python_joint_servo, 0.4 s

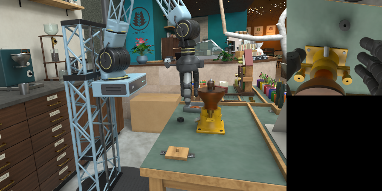R joints 22 14 -1 133 2 34 -115, 474 -170 138, 0 2 -100, -1 100 2, 99, tips 0 -67 176, 30 55 178, 0 56 178, -30 55 178. Torso joints 480. Camera 544 -1109 349, -28 94 -21, 96 27 -6
arm.servo_j([0.386, 0.236, -0.015, 2.320, 0.037, 0.592, -2.011])
arm.gripper.move(0.099)
arm.move_thumb(0.000, -0.067, 0.176)
arm.move_index(0.030, 0.055, 0.178)
arm.move_middle(0.000, 0.056, 0.178)
arm.move_ring(-0.030, 0.055, 0.178)
torso.move(0.480)

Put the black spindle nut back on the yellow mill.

arm.servo_j([0.422, 0.306, 0.032, 2.426, 0.061, 0.432, -2.129])
arm.gripper.move(0.067)
arm.move_thumb(0.000, -0.052, 0.176)
arm.move_index(0.030, 0.036, 0.178)
arm.move_middle(0.000, 0.036, 0.178)
arm.move_ring(-0.030, 0.036, 0.178)
